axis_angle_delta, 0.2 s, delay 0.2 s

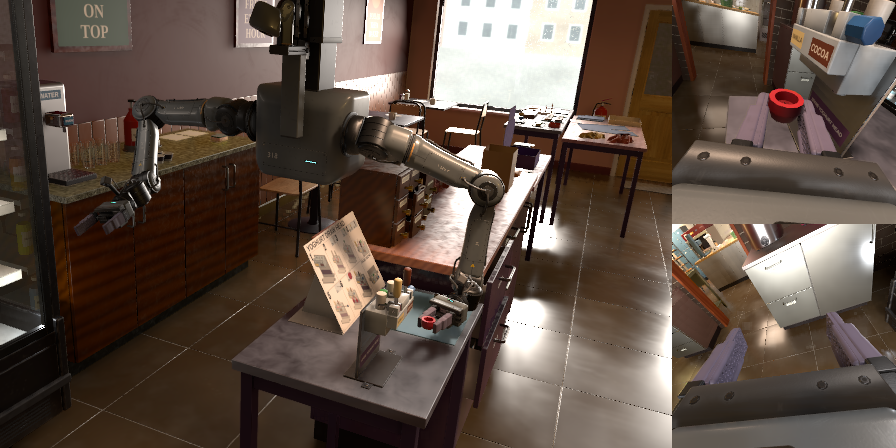R 496 -400 261, 96 14 -24, 9 -97 -22, 94. L 235 517 116, 97 -23 -7, -23 -97 0, 36. Base. Camera 1648 908 860, -85 -41 -32, -45 89 6

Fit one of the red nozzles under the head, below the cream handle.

right position: 0.0 0.0 0.0
left position: 4.2 -1.8 -1.2; rotation: 0.00 0.00 -1.00 23.4; gripper: 3.2
base: 0.0 0.0 0.0
